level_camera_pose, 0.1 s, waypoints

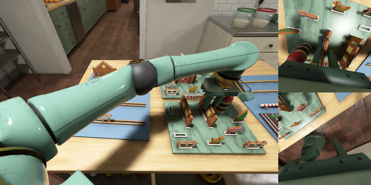R 374 285 85, 0 100 1, 95 1 -32, 55. L 281 384 336, -1 100 0, -100 -1 0, 23. Base. Head 34 43. Camera 464, 0 68 73, 100 0 0
R593571271500600501595501468055 L570596334499600500400499500023 B500500500 E500500

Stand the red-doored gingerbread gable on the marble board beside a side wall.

R593571271500600501595500468055 L563581340499600500401499486023 E496501
